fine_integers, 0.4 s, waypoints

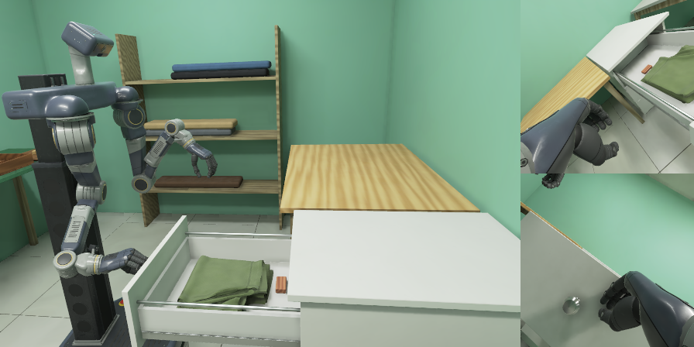R 255 -255 112, 70 13 -71, 70 12 71, 5, tips 15 36 124, 21 58 126, 4 56 125, -12 56 121, -28 60 109. L 381 175 303, 5 -1 -100, -97 25 -5, 31, tips 15 -24 124, 21 -70 125, 4 -70 125, -13 -71 122, -28 -73 109. Base. Camera 687 -1230 747, -5 95 -30, 100 4 -4
25471,-25536,11185,16225,19305,8097,548,1533,3633,12430,2117,5777,12586,429,5585,12475,-1238,5599,12076,-2805,6023,10905,38104,17496,30263,-19005,24581,-664,3113,1506,-2374,12429,2092,-6982,12536,363,-6992,12511,-1264,-7071,12163,-2770,-7257,10911,0,0,0

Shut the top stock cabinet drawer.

28683,-25886,11126,16351,19535,7795,785,1547,3611,12477,2099,5688,12487,325,6060,12648,-1256,6179,12245,-2799,6020,10907,38196,17446,30234,-19005,24581,-639,3105,1505,-2365,12429,2094,-6976,12538,442,-7055,12544,-1260,-7037,12166,-2834,-7247,10905,22,28,-6
